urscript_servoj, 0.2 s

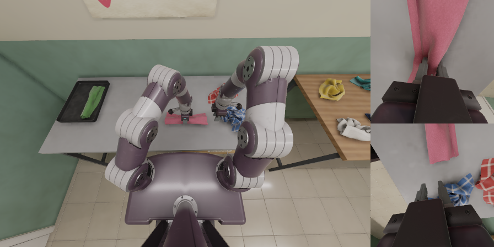R joints 0 21 23 112 1 24 -91, 396 -191 914, 0 0 -100, 100 0 0, 30. L joints -27 46 18 93 0 22 -62, 428 1 820, 1 0 -100, -100 -1 -1, 25. Torso joints 708. Base. Head 0 62. Camera 7 -1 1565, 47 0 -88, 0 -100 0
servoj([0.0071, 0.3632, 0.3976, 1.9599, 0.0097, 0.4146, -1.5916]) # right
rq_move(175) # right
servoj([-0.4746, 0.8071, 0.3110, 1.6233, -0.0057, 0.3926, -1.0836]) # left
rq_move(187) # left
set_torso([0.708])
set_base([0.000, 0.000, 0.0000])
set_head([0.0009, 1.0834])

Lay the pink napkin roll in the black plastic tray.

servoj([-0.4715, 0.7832, 0.3040, 1.6341, -0.0061, 0.4136, -1.0689]) # left
rq_move(199) # left
set_base([0.000, 0.000, 0.0001])
